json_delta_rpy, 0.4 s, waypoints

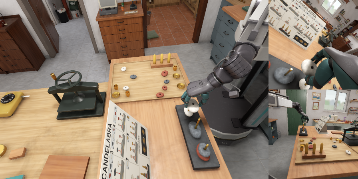R 482 565 980, 0 0 -100, 100 5 0, 45, tips 15 16 122, 24 77 123, 7 75 123, -8 29 64, -17 31 56. Base. Camera 633 1006 1532, 17 -67 -72, -98 -15 -9

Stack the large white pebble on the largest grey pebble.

{"arm": {"position": {"x": -29.5, "y": 48.9, "z": 0.9}, "rotation": {"roll": 0.0, "pitch": 0.0, "yaw": 7.9}, "grip": 0.33, "thumb": {"thumb_x": 2.2, "thumb_y": 25.8, "thumb_z": -6.5}, "index": {"index_x": -1.9, "index_y": -13.0, "index_z": -1.2}, "middle": {"middle_x": -0.8, "middle_y": -13.6, "middle_z": -4.4}, "ring": {"ring_x": 0.5, "ring_y": -0.6, "ring_z": -0.4}, "little": {"little_x": 0.6, "little_y": 0.0, "little_z": 0.7}}, "base": {"forward": 0.1, "left": -0.5, "turn_left": 0.0}}
